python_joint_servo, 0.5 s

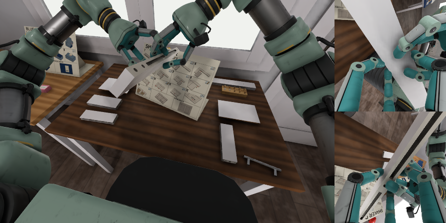R joints 95 8 -56 79 -102 106 143, 458 123 357, -20 66 -73, 20 75 63, 35, tips 0 -25 147, 23 14 146, -22 13 147. L joints 93 50 -65 92 -74 105 -61, 448 148 333, -22 -77 -60, 25 -64 73, 44, tips 0 55 146, 15 -11 144, -10 -12 144. Torso joints 276. Base. Head 13 48. Camera 103 20 529, 65 15 -75, 23 -97 0
right.servo_j([1.660, 0.137, -0.969, 1.387, -1.787, 1.848, 2.503])
right.gripper.move(0.035)
right.move_thumb(0.000, -0.025, 0.147)
right.move_index(0.023, 0.014, 0.146)
right.move_middle(-0.022, 0.013, 0.147)
left.servo_j([1.628, 0.868, -1.134, 1.610, -1.298, 1.826, -1.059])
left.gripper.move(0.044)
left.move_thumb(0.000, 0.055, 0.146)
left.move_index(0.015, -0.011, 0.144)
left.move_middle(-0.010, -0.012, 0.144)
torso.move(0.276)
base.move(0.000, 0.000, 0.000)
head.move(0.231, 0.838)

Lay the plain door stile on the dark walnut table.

right.servo_j([1.661, 0.137, -0.969, 1.387, -1.786, 1.850, 2.503])
right.gripper.move(0.012)
right.move_thumb(0.000, -0.021, 0.146)
right.move_index(0.013, 0.007, 0.147)
right.move_middle(-0.019, 0.011, 0.146)
left.servo_j([1.628, 0.868, -1.132, 1.610, -1.297, 1.826, -1.060])
left.gripper.move(0.029)
left.move_thumb(0.000, 0.024, 0.141)
left.move_index(0.015, 0.007, 0.139)
left.move_middle(-0.008, 0.012, 0.135)
